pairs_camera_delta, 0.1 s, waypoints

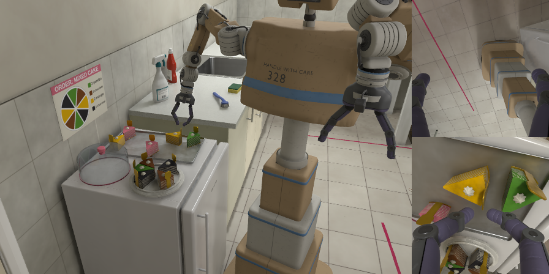R -119 -69 1614, -18 95 26, 98 19 -2, 15, tips 0 -16 146, 0 16 146. L 342 17 761, 1 88 48, -85 -24 46, 126, tips 0 75 146, 0 -74 147. Base. Camera 824, -1 -88 -48

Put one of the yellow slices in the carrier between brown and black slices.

R: position x=-1 y=+16 z=+6 rotation rx=+0.0 ry=+0.3 rz=-0.3 grip=+1 thumb thumb_x=+0 thumb_y=+0 thumb_z=+0 index index_x=+0 index_y=+0 index_z=+0 | L: position x=+0 y=+0 z=+0 rotation rx=+0.0 ry=+0.0 rz=+0.1 | base forward=+0 left=+0 turn_left=+0.0
